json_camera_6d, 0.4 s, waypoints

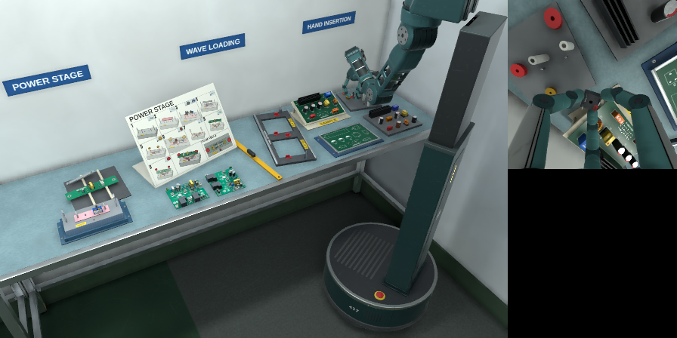R 491 -364 2137, 1 78 63, -63 49 -60, 30, tips 0 -23 152, 21 12 152, -20 12 152. Base. Camera 1145, -1 -78 -62
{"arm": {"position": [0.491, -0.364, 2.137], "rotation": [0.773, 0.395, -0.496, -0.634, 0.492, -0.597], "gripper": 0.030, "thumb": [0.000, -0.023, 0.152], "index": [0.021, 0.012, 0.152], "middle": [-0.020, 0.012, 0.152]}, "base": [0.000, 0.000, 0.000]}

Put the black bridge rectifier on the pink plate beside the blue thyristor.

{"arm": {"position": [0.471, -0.324, 2.016], "rotation": [0.837, 0.337, -0.432, -0.548, 0.526, -0.650], "gripper": 0.016, "thumb": [0.000, -0.020, 0.151], "index": [0.015, 0.008, 0.150], "middle": [-0.015, 0.008, 0.150]}, "base": [0.000, 0.000, 0.000]}
